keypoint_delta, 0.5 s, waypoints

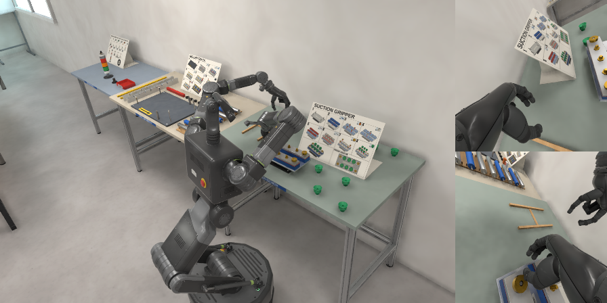R 100 1113 1745, 1 100 0, 13 0 99, 26, tips 15 32 122, 24 73 126, 7 73 125, -10 41 66, -21 39 59. L 208 1023 1947, 1 100 -1, -97 1 24, 47, tips 15 -16 124, 24 -77 125, 6 -77 125, -10 -41 66, -22 -40 59. Base. Camera 2066, -6 55 83, 99 11 0

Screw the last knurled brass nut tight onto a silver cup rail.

R506502483498500483502500513t496484502i500501500m500501500r500500500l500500500 L500500500495501502504501500t501500500i500500500m500500500r500500500l500500500 B500500500
